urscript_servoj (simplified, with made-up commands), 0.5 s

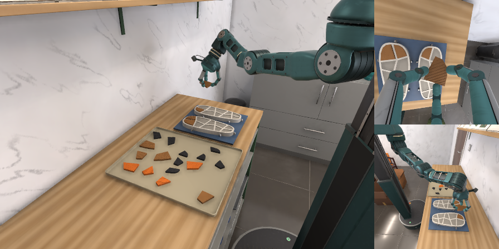R joints 63 69 39 37 -103 76, 425 -539 204, 11 -27 -96, -70 -71 12, 42, tips 0 -28 152, 27 16 152, -24 14 152. Torso joints 660. Base. Camera 416 602 622, 9 -85 -51, -99 -11 1
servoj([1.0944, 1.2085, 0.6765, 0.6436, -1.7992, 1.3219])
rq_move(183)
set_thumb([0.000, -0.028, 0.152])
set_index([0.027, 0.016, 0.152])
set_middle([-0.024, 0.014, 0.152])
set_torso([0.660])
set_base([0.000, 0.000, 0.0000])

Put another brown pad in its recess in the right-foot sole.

servoj([1.1173, 1.3432, 0.4014, 0.6192, -1.6664, 1.0196])
rq_move(209)
set_thumb([0.000, -0.020, 0.150])
set_index([0.017, 0.008, 0.148])
set_middle([-0.016, 0.011, 0.149])
